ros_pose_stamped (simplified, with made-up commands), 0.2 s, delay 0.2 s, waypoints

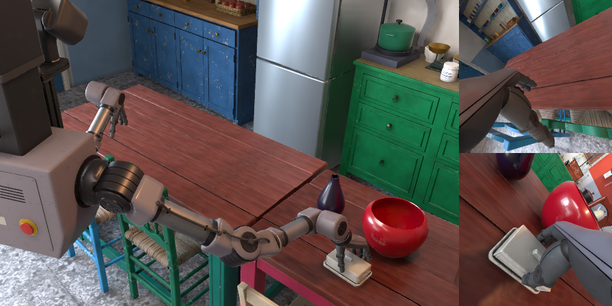R 437 -778 819, -14 -18 -97, 88 -47 -4, 68, tips 15 9 125, 25 93 127, 5 92 125, -15 91 122, -37 88 109. L 691 174 1022, -3 2 -100, -99 -11 3, 96, tips 15 12 123, 26 -105 124, 5 -106 125, -16 -106 122, -40 -102 103. Base. Camera -720 -714 1898, 82 24 -52, 29 -96 1
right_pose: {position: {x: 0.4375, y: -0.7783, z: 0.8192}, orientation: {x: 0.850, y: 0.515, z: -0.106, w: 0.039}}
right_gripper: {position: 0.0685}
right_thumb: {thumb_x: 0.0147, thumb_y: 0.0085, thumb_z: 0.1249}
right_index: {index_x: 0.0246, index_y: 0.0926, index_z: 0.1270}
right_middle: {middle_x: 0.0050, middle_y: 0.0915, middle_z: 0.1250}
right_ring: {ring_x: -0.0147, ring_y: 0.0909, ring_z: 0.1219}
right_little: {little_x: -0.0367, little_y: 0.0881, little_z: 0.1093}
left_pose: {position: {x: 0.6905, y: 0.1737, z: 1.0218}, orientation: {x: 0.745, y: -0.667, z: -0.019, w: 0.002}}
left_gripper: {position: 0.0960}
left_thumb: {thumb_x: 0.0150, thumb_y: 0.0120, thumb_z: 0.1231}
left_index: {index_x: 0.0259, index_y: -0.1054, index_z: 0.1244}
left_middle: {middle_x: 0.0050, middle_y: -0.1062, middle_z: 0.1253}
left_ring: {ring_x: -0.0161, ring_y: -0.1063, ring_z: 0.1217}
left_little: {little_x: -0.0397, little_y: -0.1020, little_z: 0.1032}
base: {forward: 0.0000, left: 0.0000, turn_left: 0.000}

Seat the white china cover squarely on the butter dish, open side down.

right_pose: {position: {x: 0.4381, y: -0.7785, z: 0.8121}, orientation: {x: 0.850, y: 0.514, z: -0.106, w: 0.040}}
right_gripper: {position: 0.0541}
right_thumb: {thumb_x: 0.0170, thumb_y: 0.0428, thumb_z: 0.1189}
right_index: {index_x: 0.0247, index_y: 0.0789, index_z: 0.1281}
right_middle: {middle_x: 0.0050, middle_y: 0.0800, middle_z: 0.1240}
right_ring: {ring_x: -0.0148, ring_y: 0.0848, ring_z: 0.1216}
right_little: {little_x: -0.0377, little_y: 0.0900, little_z: 0.1083}
left_pose: {position: {x: 0.6904, y: 0.1737, z: 1.0217}, orientation: {x: 0.745, y: -0.667, z: -0.019, w: 0.002}}
base: {forward: -0.0002, left: 0.0000, turn_left: 0.000}
